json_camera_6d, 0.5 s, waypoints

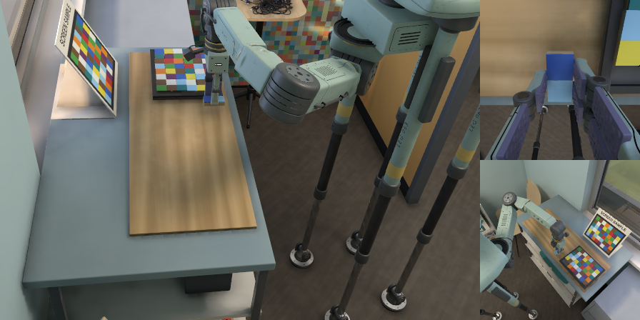R -70 -176 1419, -9 74 66, -15 -67 73, 27. Base. Camera 879, 9 -74 -66
{"arm": {"position": [-0.070, -0.176, 1.419], "rotation": [-0.985, 0.033, -0.169, -0.147, -0.669, 0.729], "gripper": 0.027}, "base": [0.000, 0.000, 0.000]}

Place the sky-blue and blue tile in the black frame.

{"arm": {"position": [-0.071, -0.214, 1.435], "rotation": [-0.872, -0.375, 0.315, 0.482, -0.549, 0.683], "gripper": 0.017}, "base": [0.000, 0.000, 0.000]}
